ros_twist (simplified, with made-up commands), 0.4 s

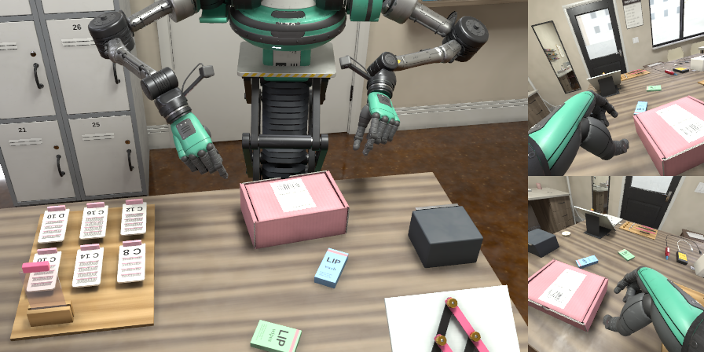R 555 -148 163, -12 45 -88, 96 28 1, 28, tips 15 17 124, 15 76 126, 7 44 75, -10 41 66, -22 39 59. L 469 171 162, 45 -36 -82, -89 -25 -38, 28, tips 15 -17 125, 15 -77 125, 6 -44 74, -10 -40 66, -22 -39 60. Base. Camera 1628 -25 937, -80 -2 -60, -3 100 0

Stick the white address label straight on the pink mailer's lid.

right_twist: {linear: {x: 0.004, y: -0.025, z: 0.006}, angular: {x: -0.03, y: -0.01, z: -0.03}}
right_gripper: {position: 0.028}
right_thumb: {thumb_x: 0.000, thumb_y: 0.000, thumb_z: 0.000}
right_index: {index_x: 0.000, index_y: 0.000, index_z: 0.000}
right_middle: {middle_x: 0.000, middle_y: 0.000, middle_z: 0.000}
right_ring: {ring_x: 0.000, ring_y: 0.000, ring_z: 0.000}
right_little: {little_x: 0.000, little_y: 0.000, little_z: 0.000}
left_twist: {linear: {x: 0.000, y: 0.000, z: 0.000}, angular: {x: 0.00, y: 0.00, z: 0.00}}
left_gripper: {position: 0.028}
left_thumb: {thumb_x: 0.000, thumb_y: 0.000, thumb_z: 0.000}
left_index: {index_x: 0.000, index_y: 0.000, index_z: 0.000}
left_middle: {middle_x: 0.000, middle_y: 0.000, middle_z: 0.000}
left_ring: {ring_x: 0.000, ring_y: 0.000, ring_z: 0.000}
left_little: {little_x: 0.000, little_y: 0.000, little_z: 0.000}
cmd_vel: {linear: {x: 0.000, y: 0.000}, angular: {z: 0.000}}
